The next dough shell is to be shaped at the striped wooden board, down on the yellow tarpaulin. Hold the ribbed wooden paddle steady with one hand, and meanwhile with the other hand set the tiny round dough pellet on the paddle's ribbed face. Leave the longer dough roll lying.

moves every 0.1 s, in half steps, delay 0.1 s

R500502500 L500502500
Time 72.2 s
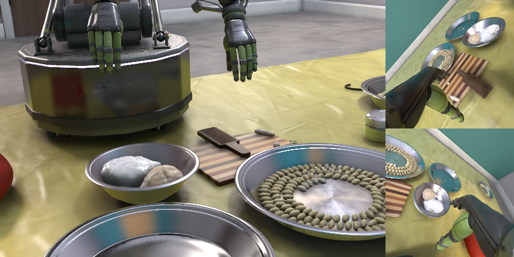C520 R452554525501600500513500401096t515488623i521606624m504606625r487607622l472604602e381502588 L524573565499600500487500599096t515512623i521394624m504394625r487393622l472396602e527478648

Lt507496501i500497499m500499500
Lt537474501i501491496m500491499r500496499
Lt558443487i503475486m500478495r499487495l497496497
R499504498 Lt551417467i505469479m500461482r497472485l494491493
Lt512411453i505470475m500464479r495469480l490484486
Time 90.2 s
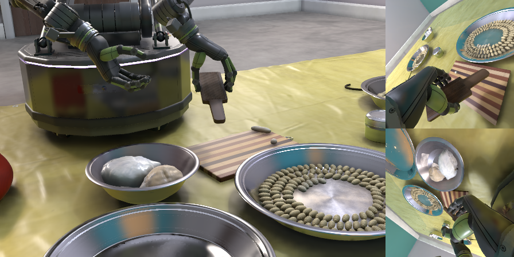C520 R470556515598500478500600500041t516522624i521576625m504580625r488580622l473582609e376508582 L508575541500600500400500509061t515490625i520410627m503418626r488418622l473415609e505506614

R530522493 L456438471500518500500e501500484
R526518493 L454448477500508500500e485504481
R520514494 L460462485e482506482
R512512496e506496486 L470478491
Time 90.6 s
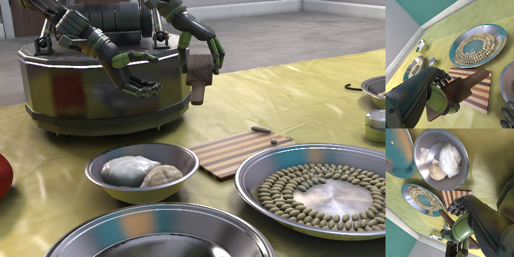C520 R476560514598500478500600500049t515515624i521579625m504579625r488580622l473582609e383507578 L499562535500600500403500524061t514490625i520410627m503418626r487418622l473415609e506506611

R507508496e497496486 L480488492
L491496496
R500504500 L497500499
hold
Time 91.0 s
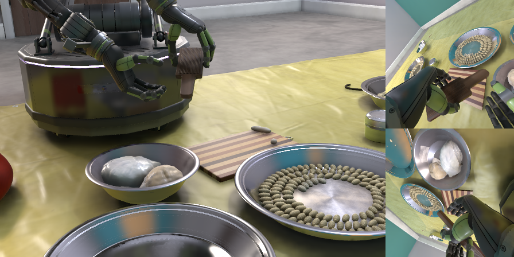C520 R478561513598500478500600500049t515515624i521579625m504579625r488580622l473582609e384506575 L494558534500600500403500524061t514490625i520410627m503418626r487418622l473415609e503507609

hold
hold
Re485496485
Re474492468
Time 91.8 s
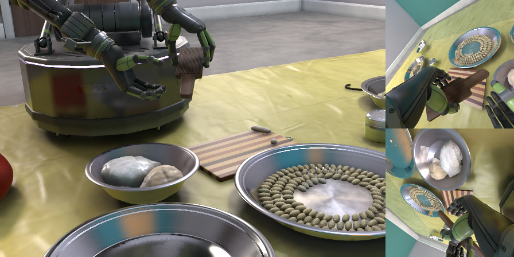C520 R478561513598500478500600500049t515515624i521579625m504579625r488580622l473582609e379504568 L494558534500600500403500524061t514490625i520410627m503418626r487418622l473415609e503507609

Re483482459
Re485482458
Re489480458
Re492478459
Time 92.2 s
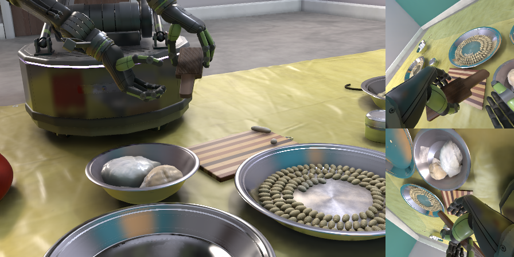C520 R478561514598500478500600500049t515515624i521579625m504579625r488580622l473582609e375500559 L494558534500600500403500524061t514490624i520410627m504418626r487418622l473415609e503507609

R501504497502500499500t500505500i500495500m500495500r500495500l500495500e499478464
R504508498507502501500e507486478
R509512500514502502500i500495500m500495500r500495500l500495500
R513518502523502501500t500501500i500499500m500499500r500496500l500496500
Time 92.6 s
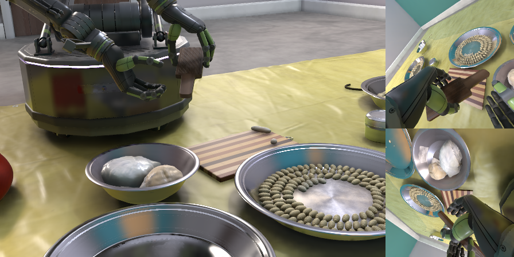C520 R478562513597501477500600502043t515518624i521576625m504576625r488577622l473578609e375496552 L494558534500600500403500524061t514490624i520410627m504418626r487418622l473415609e503507609

R515518499529504503500t500506499i500496499m500498499
R516518501531506504500t500501500i500499500m500499500
R520516499531506504500t500507499i500495500m500497500
R528516497524504503500t500501500i500500501m500500501
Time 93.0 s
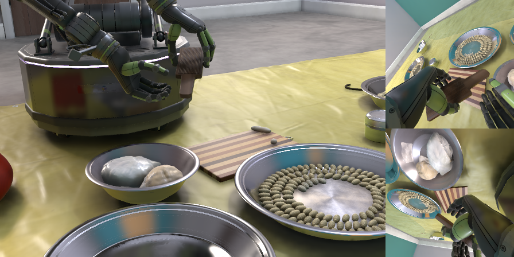C520 R481565514597507475498597522035t515522624i521572625m504573625r488573622l473575609e381496552 L494558534500600500403500524061t514490624i520410627m504418626r487418622l473415609e503507609

R535514493514502502500t500499500m500499500e558488494
R537512492507500501500e560484494
R533508490e555486498
R525506492e545488504
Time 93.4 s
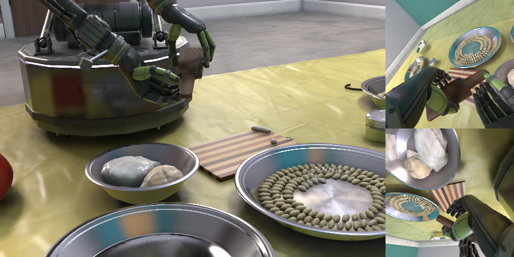C520 R488568513596512475497594534035t515522624i521572626m504572625r488573622l473575609e393494551 L494558534500600500403500524061t514490624i520410627m504418626r487418622l473415609e503507609

R517506493e531492504
Re514496502
hold
hold
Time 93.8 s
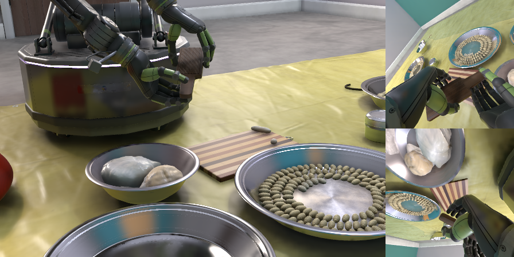C520 R492568512596512475497594535035t515522624i521572626m504572625r488573622l473575609e400492552 L494558534500600500403500524061t514490624i520410627m504418626r487418622l473415609e503507609

hold
Rt500504500i500493499m500495500r500495500l500495500
hold
Rm500495500r500495500l500495500
Rt500503500i500496500m500495500r500495500l500495500
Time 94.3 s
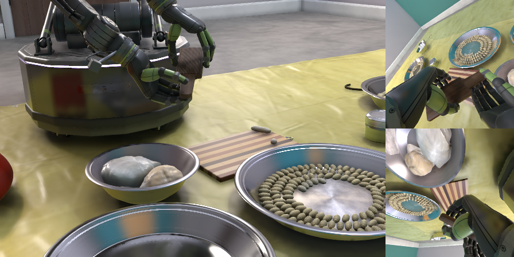C520 R492568512596512475497594535027t515525624i521566625m504568625r488568622l473570609e400492552 L494558534500600500403500524061t514490624i520410627m504418626r487418622l473415609e503507609

Rt500503500i500496500m500495500r500495500l500495500
Rt500503500m500495500r500495500l500495500
Rt500503500i500496500m500495500r500495500l500495500
Rt500504500i500496500m500495500r500495500l500495500
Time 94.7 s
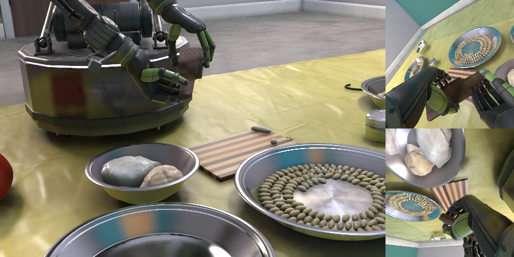C520 R492568512596512475497594535019t515528624i521562625m504562625r488563622l472565609e400492552 L494558534500600500403500524061t514490624i520410627m504418626r487418622l473415609e503507609

Ri500496500m500495500r500495500l500495500
Rt500504500i500496500m500495500r500495500l500495500
Rt500504500i500496500m500495500r500494500l500495500
Rt500502500i500496500m500495500r500494500l500495500
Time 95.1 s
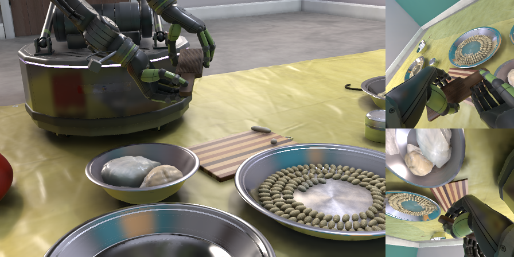C520 R492568512596512475497594535011t515531624i521557625m504557626r488557622l472558609e400492552 L494558534500600500403500524061t514490624i520410627m504418626r487418622l473415609e503507609

Rt500499500i500495500m500500499r500500499l500499500
Ri500495500m500501499l501501500
Rt500508498i500498499m500498499r500498499l501499500
Rt501516496i500496498m500495499r500498499
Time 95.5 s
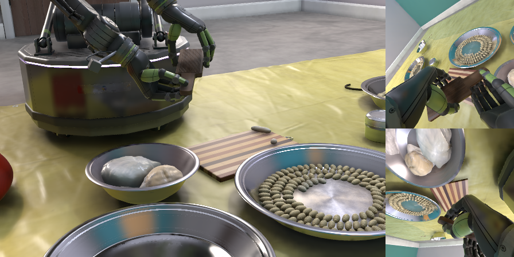C520 R492568512596512475497594534010t515529625i521553626m504556625r487556621l473557609e400492552 L494558534500600500403500524061t514490624i520410627m504417626r487418622l473415609e503507609

Rt502522493i499493496m500493498
Ri499492496r501497499l500498499
Ri499491496m501493497
hold
